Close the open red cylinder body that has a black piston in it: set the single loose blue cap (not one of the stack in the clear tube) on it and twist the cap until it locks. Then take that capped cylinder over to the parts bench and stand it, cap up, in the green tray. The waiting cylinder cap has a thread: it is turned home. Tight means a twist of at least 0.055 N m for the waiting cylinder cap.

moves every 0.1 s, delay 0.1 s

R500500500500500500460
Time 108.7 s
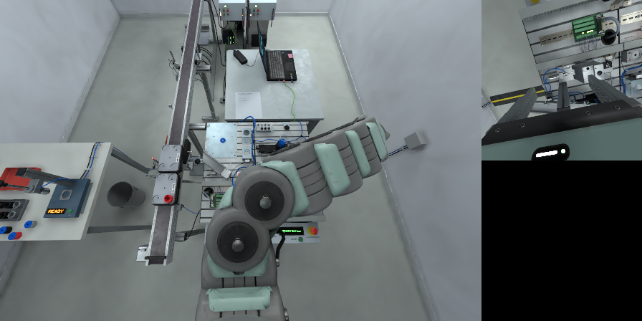C568 R597688317500600500400500499110e565576292

R498496509500500500460
R495488522500500500460
R493481536
R492477543500500500460e479502530
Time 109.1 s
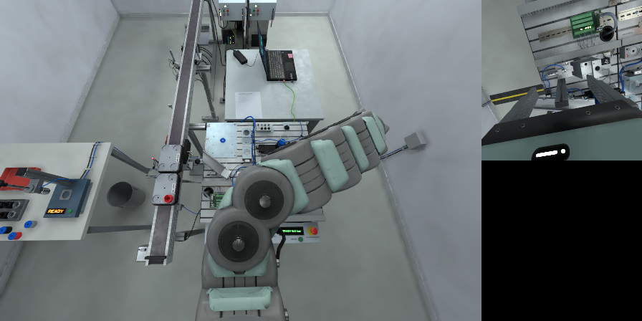C568 R595684325500600500400500499095e563574298

R489476546500500500463e469514531
R482477548e467521529
R474479546e469511525
R466483542e472502523
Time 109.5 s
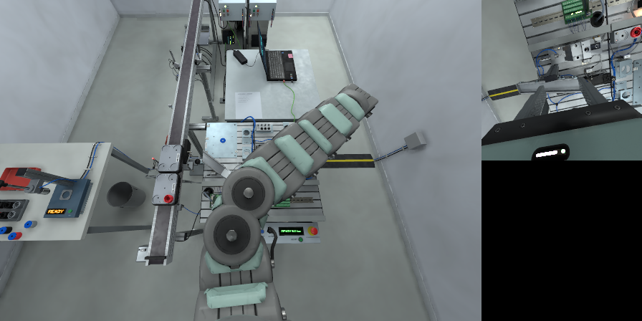C568 R588674344499600500400499499062e551579309

R459486535
R456488529
R451491524e462502511
R449490522
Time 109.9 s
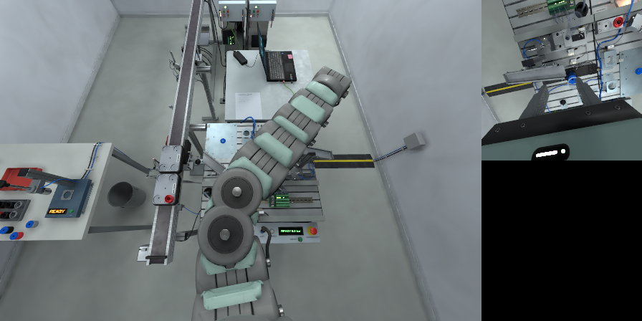C568 R570669358500600501400500499058e538578316

R448493518e459505508
R450492521
R449496518
R447495517
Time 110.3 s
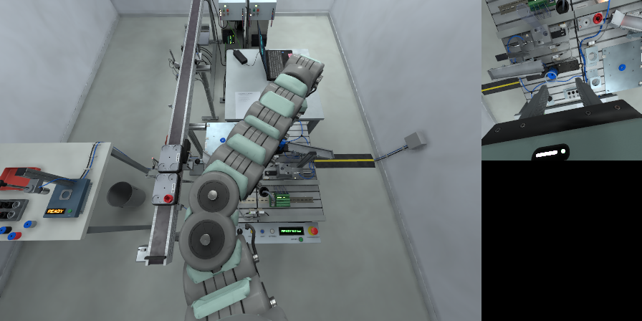C568 R548666366500600501400500499058e521578320

R446495516
R447496516
R447497515
R447497516
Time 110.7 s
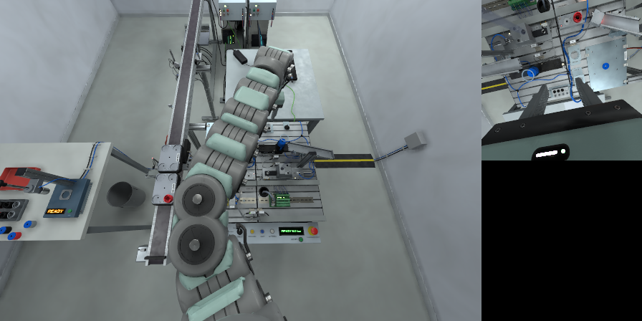C568 R526664372500600500400500499058e507576323

R447496516
R450494516
R454494515
R462495512
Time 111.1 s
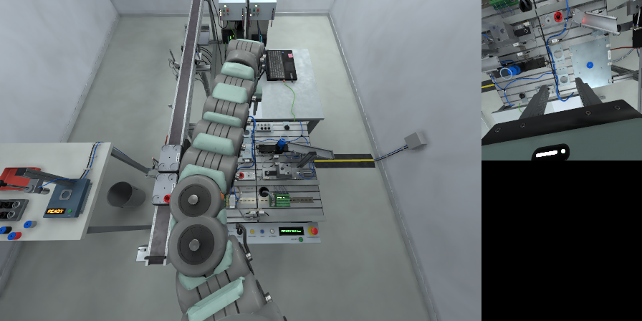C568 R505662379500600500400500499058e495576326

R475497507
R489499503
hold
hold
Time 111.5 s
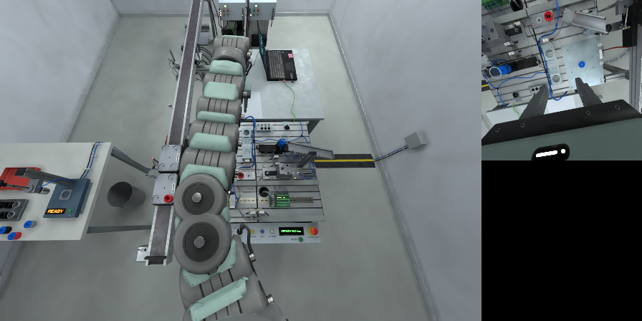C568 R498661381500600500400500499058e492576327

hold
B500501500
B503510500
B508525500
B512540500
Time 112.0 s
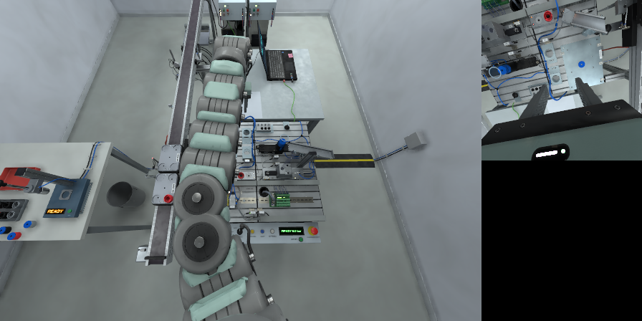C568 R499661380500600500400500499058e490576328

B514548500
B514548500
B512541500
B507529500
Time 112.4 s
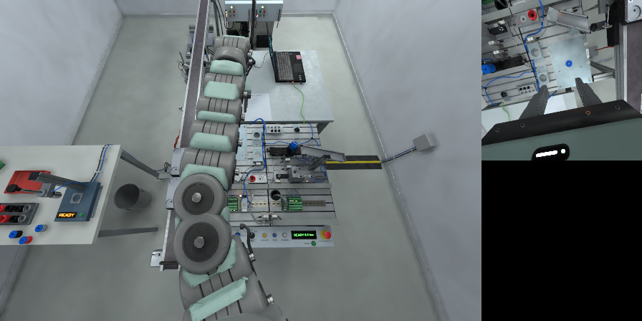C568 R498661381500600500400500499058e490576328

B502513500
hold
hold
hold
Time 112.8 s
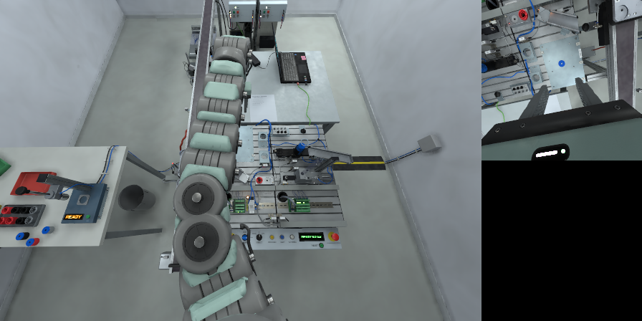C568 R499661381500600500400500499058e492576327

hold
hold
hold
R500502500
R500505500e500505500
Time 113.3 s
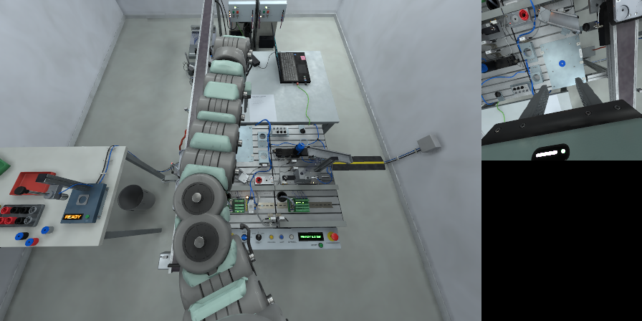C568 R498661381500600500400500499058e492576327

R500509500e501509500
R500514500e500514500
R500517500e499517499
R500521500e500521500
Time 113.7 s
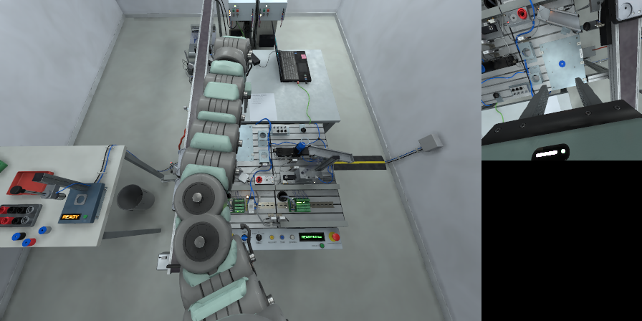C568 R498661381500600500400500499058e492576327

R500524500e500524500
R501528500e501527500
R500529500e500528500
R500527500e500526500
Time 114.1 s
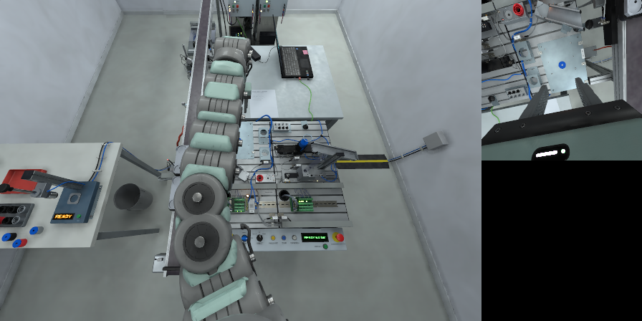C568 R498662381500600500400500499058e492577327

R500523500e499523499
R500522500e499522499
R500524500e500524500
R500524500e500524500
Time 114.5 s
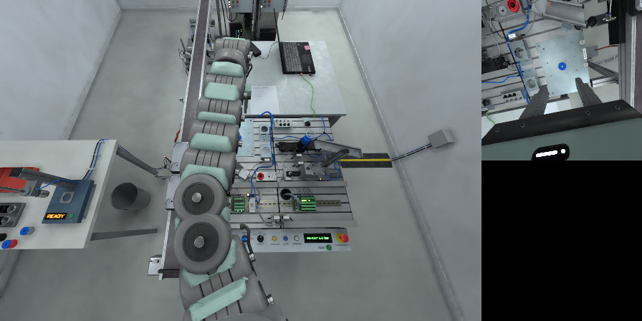C568 R498663380500600500400500499058e492577327

R500524500e500524500
R500523500e500523500
R500514500e500514500
R500509501e500509500
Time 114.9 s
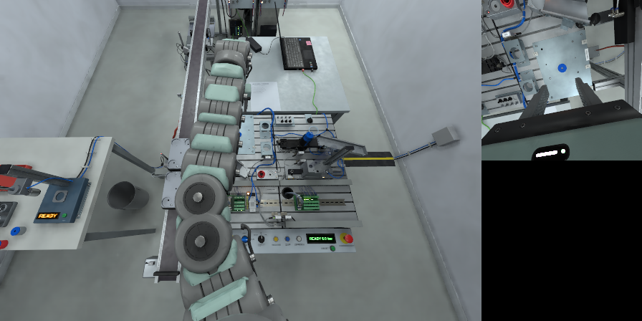C568 R498664380500600500400500499058e492578327

R500514501e500514500
R500521499e499521500
R500520500e500520500
R500520500
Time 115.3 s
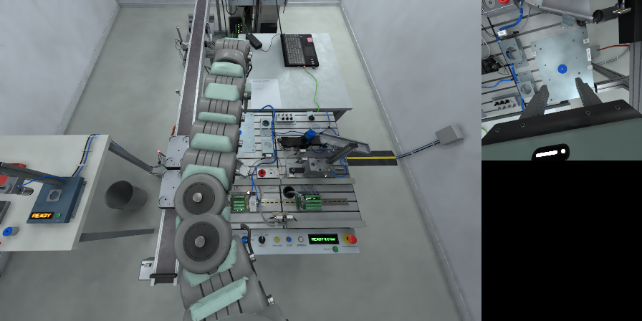C568 R498663381500600500400500499058e492577327

hold
Re499505499
R500510501e499514499
R499522499e499523500
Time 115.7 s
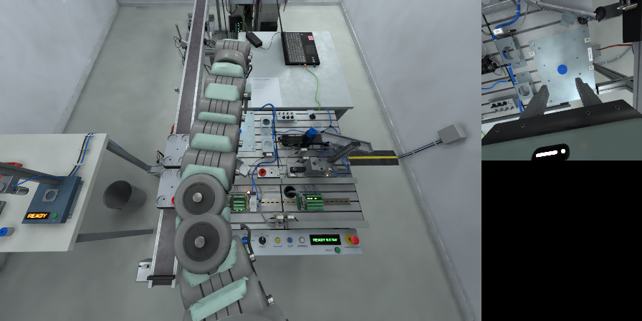C568 R498662381500600501400500499058e492577327

R500522500e500522500
R500520501e500521500
R500522500
hold
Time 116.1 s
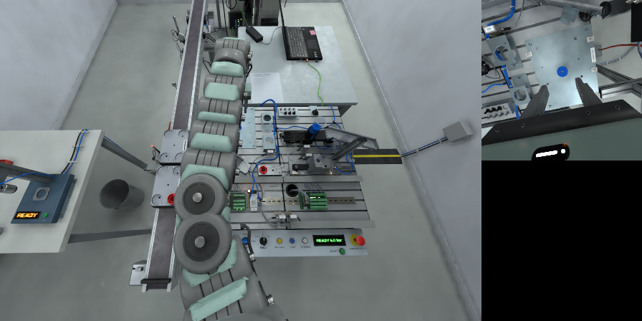C568 R498664380500600500400500499058e492577328

Re499505499
R501510501e499513499
R500521499e500522500
R500523500e500523500
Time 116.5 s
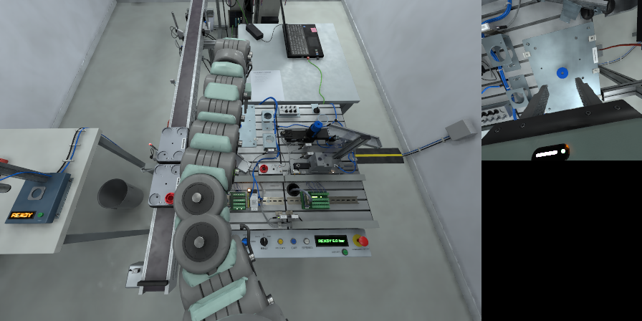C568 R499663380500600500400500499058e492577327

R500522501e500523500
R500523500e500523500
R500520500e500520500
R500519500
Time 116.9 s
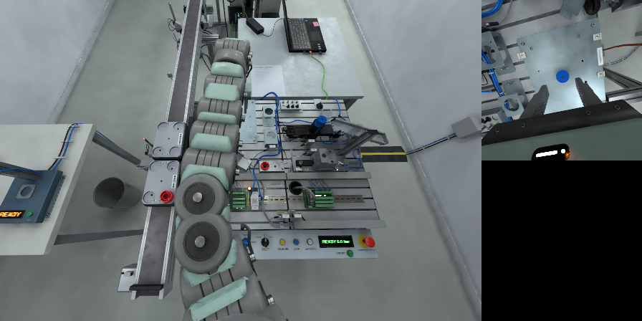C568 R498663381500600500400500499058e492577327

R500512500e499512499
R500511500e499513499
R500513500e499516499
R500511500
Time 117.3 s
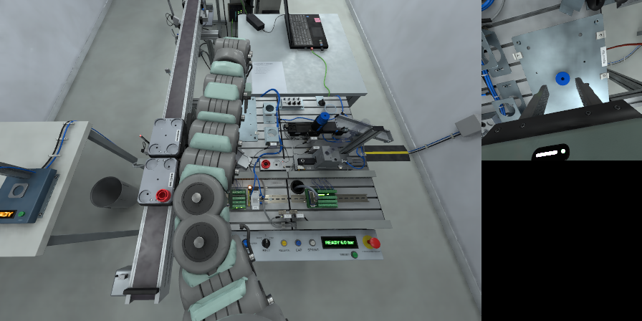C568 R499661380500600501400500499058e492576327

R500506501
R500503501
hold
hold
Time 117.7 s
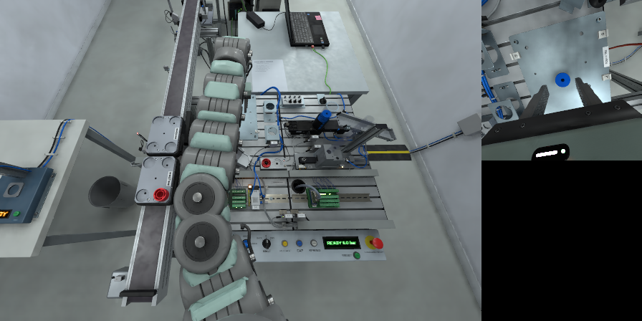C568 R499662380500600500400500499058e492576327

hold
R499510501
R498521502
R499526502
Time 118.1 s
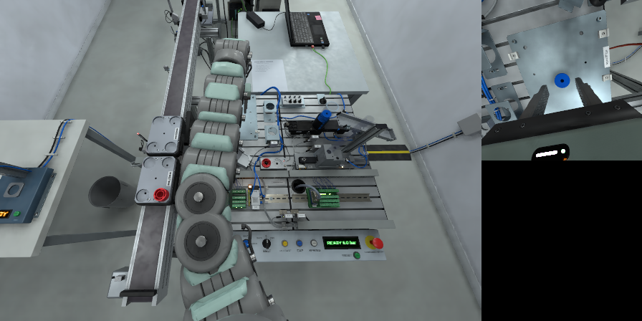C568 R498666381500600500400500499058e492579328

R500524502
R500518502
R500511501
R499504501
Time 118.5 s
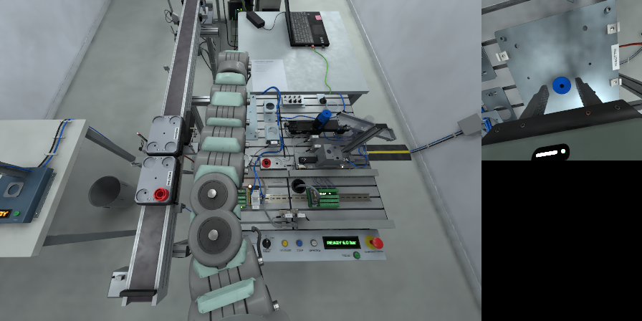C568 R498674382500600500400500499058e494585329

hold
hold
hold
R500501500
hold
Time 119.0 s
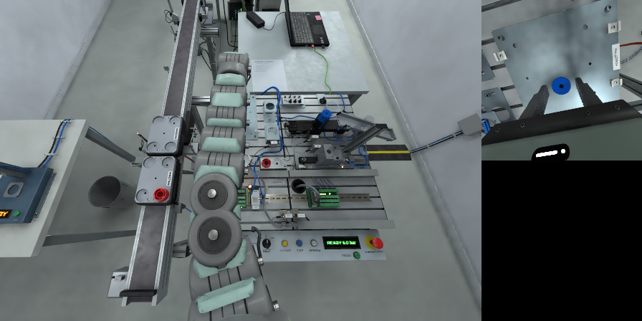C568 R498674382500600500400500499058e494586329

R500502500
hold
hold
hold
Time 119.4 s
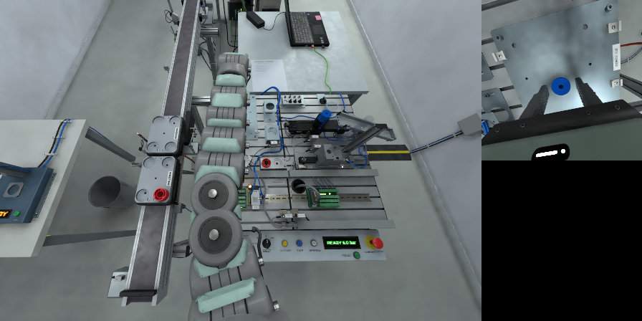C568 R498674382500600500400500499058e494586329

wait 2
R500500500500500500460
R500500500500500500460
R500500500500500500460
R500500500500500500460
R500500500500500500460
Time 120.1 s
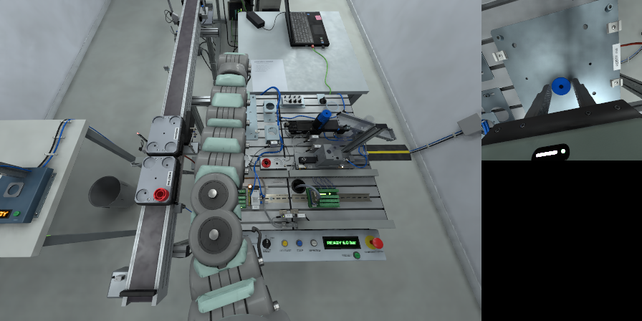C568 R498674382500600500400500499039e494586329

R500500500500500500490
R500500500500500500490
R500500500500500500490
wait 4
R500490500
R500479500
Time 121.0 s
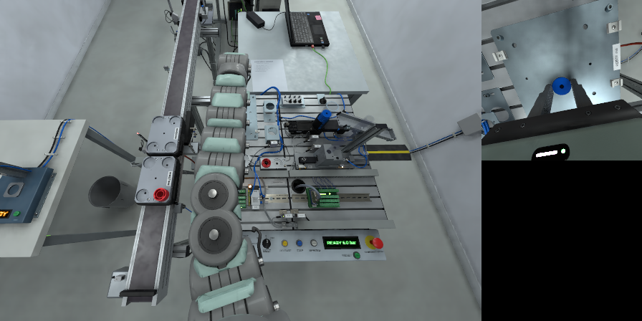C568 R498673382500600501400500499038e494585329

R499467500
R500460499
R501456499
R501455499
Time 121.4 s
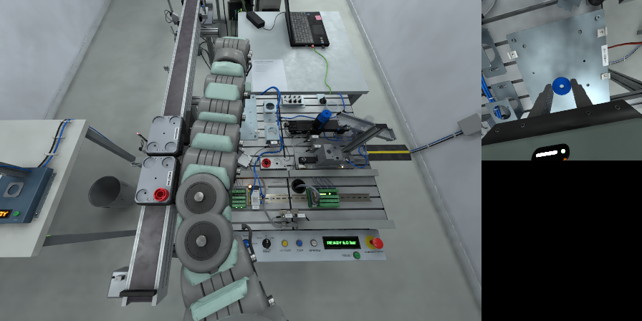C568 R498658382499600501400499499038e492574327

R501459499
R500468499
R500483498
hold
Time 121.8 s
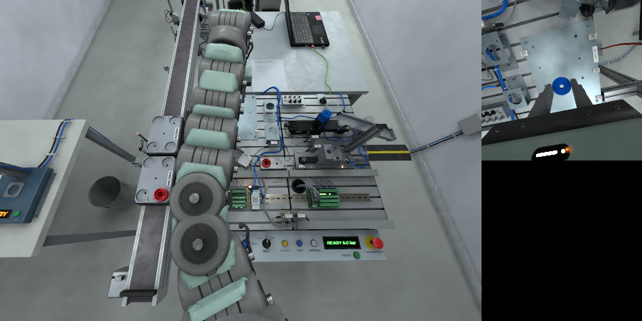C568 R498644381500600501400500499038e491566327

hold
hold
hold
B497498500
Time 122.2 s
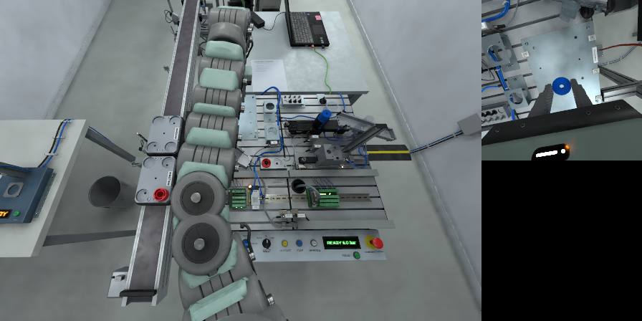C568 R498644381500600500400500499038e491566327

B490495500
B480490500
B469485500
B460481500
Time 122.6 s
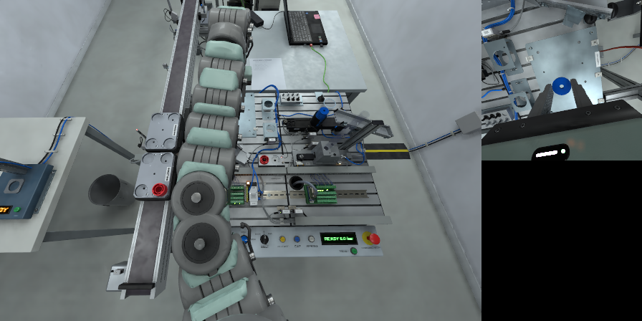C568 R498644381500600500400500499038e491566327

B452477500
B447475501
B443473501
R500500500 B442472500
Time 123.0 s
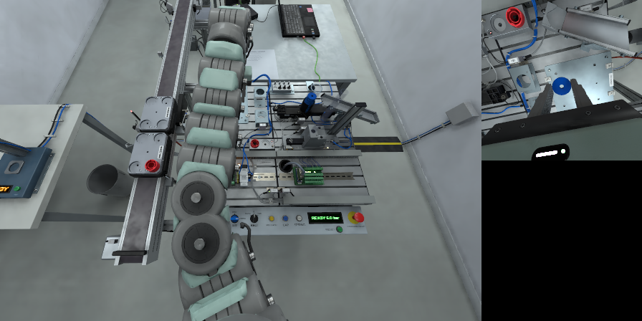C568 R498644381500600500400500499038e491566327

B443472500
B445474500
B450477500
B457480500
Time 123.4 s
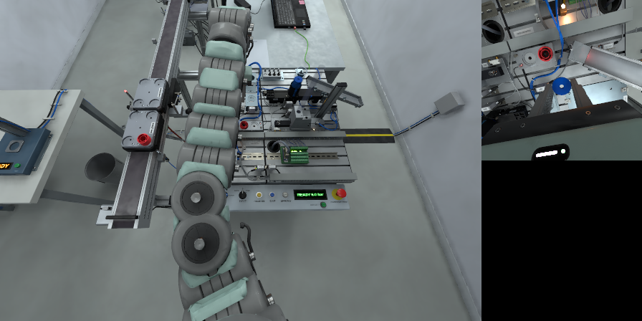C568 R498644381500600500400500499038e491566327

B465483500
B475487500
B485493500
hold
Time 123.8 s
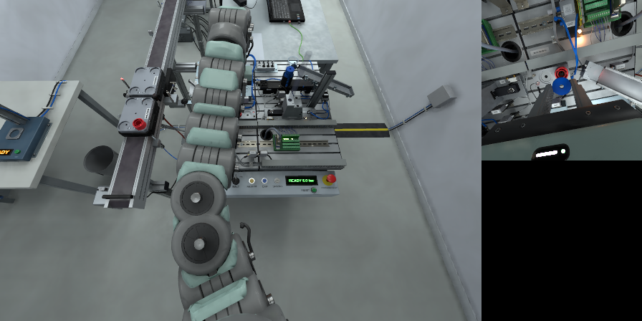C568 R498644381500600500400500499038e491566327

hold
hold
hold
hold
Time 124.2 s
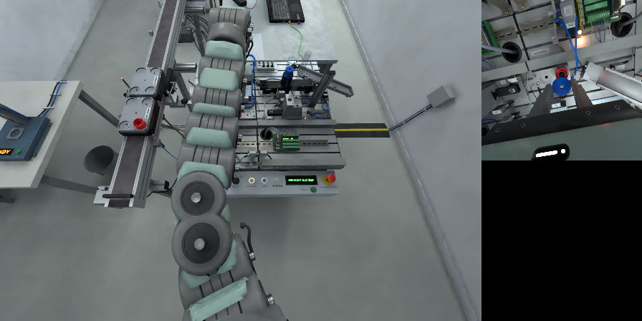C568 R498644381500600500400500499038e491566327

hold
R500512499500506500500
R500524498500512500500
R499531497500514500500
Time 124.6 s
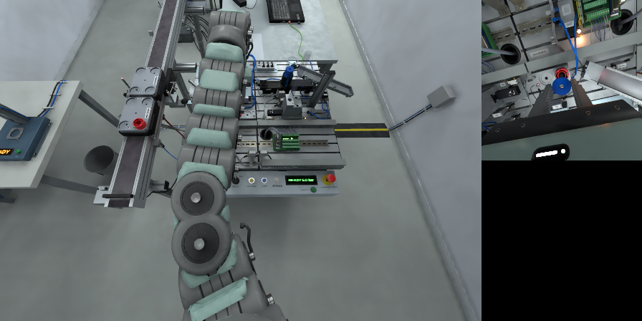C568 R498649381500600500400500507038e491569327

R498531499500514500500
R498527500501515500500
R500521502501515500500
R500513501501515500500
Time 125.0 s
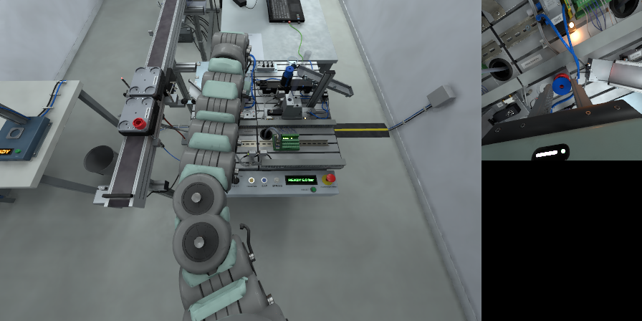C568 R497660380500600500404500528038e491576327

R501508502501513500500
R500504501500508500500
R500502500500503500500
hold
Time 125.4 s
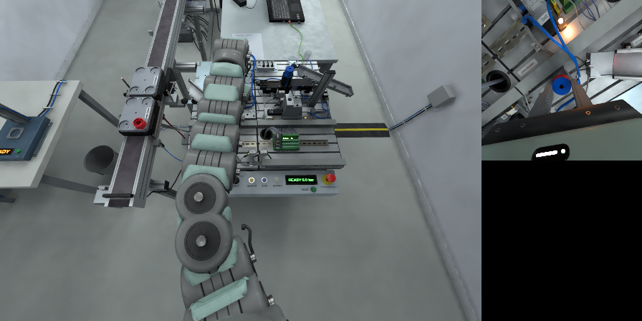C568 R498662381500600500408500540038e491577327

R500500500
hold
hold
hold
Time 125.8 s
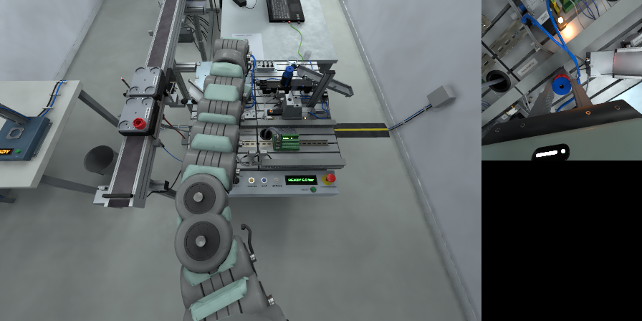C568 R498662381500600501408500540038e492577327

R500500501
hold
hold
hold
R500501500
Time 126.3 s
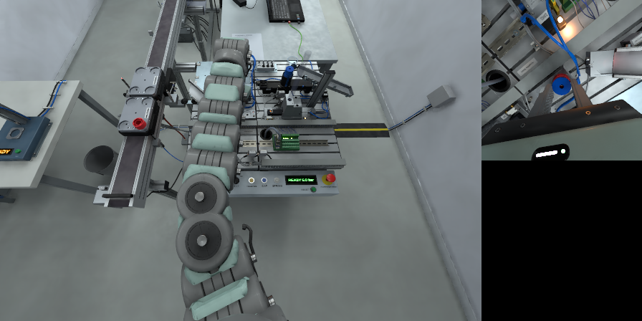C568 R498662381500600501408500540038e492577328

R500502500500502500500
R500503499500509500500
R500503500500515500500
R500503500500519500500
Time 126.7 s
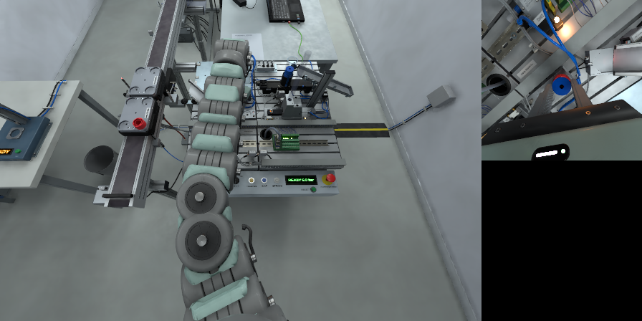C568 R498663381500600501414500551038e492578328

R501503500500520500500
R500503499500521500500
R500503498500520500500
R499503498500512500500
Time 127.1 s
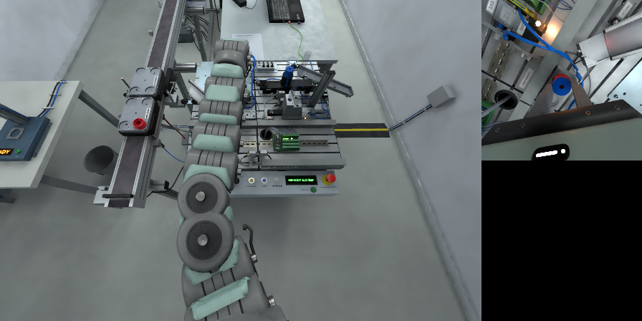C568 R498663381500600501432500573038e492578327

hold
hold
R500500499
R500497499500498500500
R500497500500488500500
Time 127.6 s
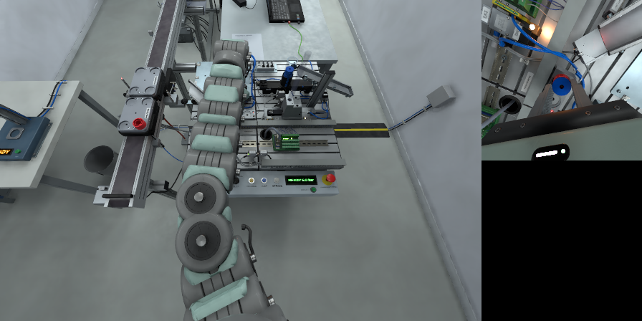C568 R498663381500600501434500575038e491578327

R500498500500477500500
R500500500500471500500
R500500500500472500500
R500500500499482500500
